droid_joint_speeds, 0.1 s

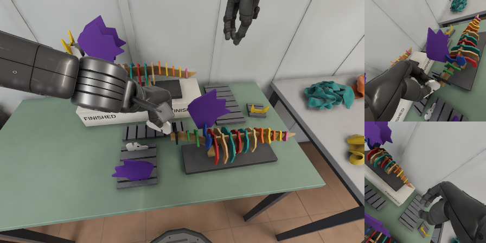R joints 125 50 -94 101 88 -77 43, 502 -202 1222, 6 1 -100, 98 18 6, 13, tips 15 33 124, 23 61 126, 6 61 126, -10 41 66, -22 39 60. L joints 135 24 -125 126 69 -38 79, 391 2 1053, 5 -3 -100, -80 59 -6, 0, tips 15 -39 124, 23 -54 125, 6 -54 125, -10 -42 56, -22 -42 51. Torso joints 312. Base. Head -8 47. Camera 84 -11 1400, 65 -9 -75, -14 -99 0

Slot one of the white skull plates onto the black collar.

[0.00, 0.00, 0.00, 0.00, 0.00, 0.00, 0.00, 0.87, 0.000, 0.000, 0.000, 0.000, 0.000, 0.000, 0.000, 0.000, 0.000, 0.000, 0.000, 0.000, 0.000, 0.000, 0.000, 0.10, -0.34, 0.22, -0.08, 0.26, -0.53, 0.66, 1.00, 0.000, 0.000, 0.000, 0.000, 0.000, 0.000, 0.000, 0.000, 0.000, 0.000, 0.000, 0.000, 0.000, 0.000, 0.000, 0.000, 0.000, 0.000, 0.00, 0.00, 0.00]
